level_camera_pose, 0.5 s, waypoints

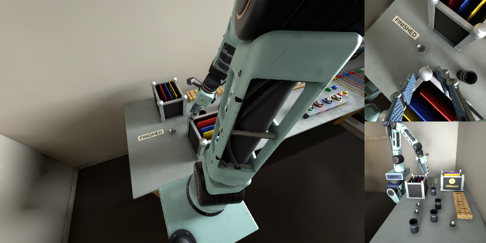R 52 483 427, -30 95 8, 23 0 97, 52. Base. Head -20 52. Camera 699, 0 79 62, 100 0 0
R513621357470595508523500597052 B500500500 E500500

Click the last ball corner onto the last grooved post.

R514607356471595508523499597052
